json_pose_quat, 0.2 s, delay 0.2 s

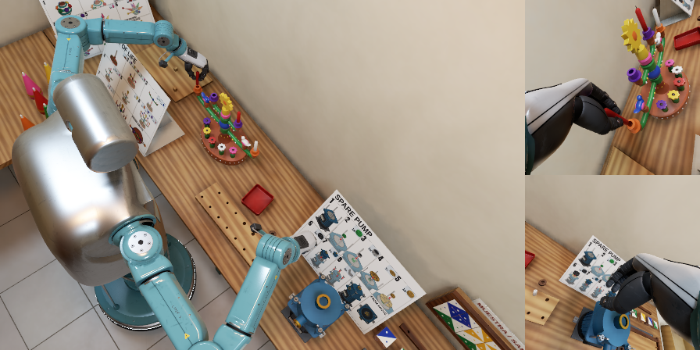R 410 -408 381, 0 0 -100, 100 -7 0, 20, tips 15 29 124, 21 65 125, 4 64 125. L 501 359 247, 0 0 -100, -87 50 0, 4, tips 16 -37 124, 21 -58 125, 4 -54 125. Base. Camera 50 -596 1532, 31 34 -89, 85 -53 10
{"right": {"position": [0.410, -0.408, 0.381], "rotation": [0.001, 0.730, 0.684, 0.000], "gripper": 0.020, "thumb": [0.015, 0.029, 0.124], "index": [0.021, 0.065, 0.125], "middle": [0.004, 0.064, 0.125]}, "left": {"position": [0.501, 0.359, 0.247], "rotation": [0.000, -0.500, 0.866, 0.002], "gripper": 0.004, "thumb": [0.016, -0.037, 0.124], "index": [0.021, -0.058, 0.125], "middle": [0.004, -0.054, 0.125]}, "base": [0.000, 0.000, 0.000]}

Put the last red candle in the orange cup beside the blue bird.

{"right": {"position": [0.410, -0.408, 0.380], "thumb": [0.015, 0.029, 0.125], "middle": [0.004, 0.063, 0.125]}, "left": {"position": [0.501, 0.359, 0.244], "rotation": [0.001, -0.500, 0.866, -0.011], "gripper": 0.000, "thumb": [0.016, -0.042, 0.123], "index": [0.021, -0.054, 0.124], "middle": [0.005, -0.053, 0.125]}}
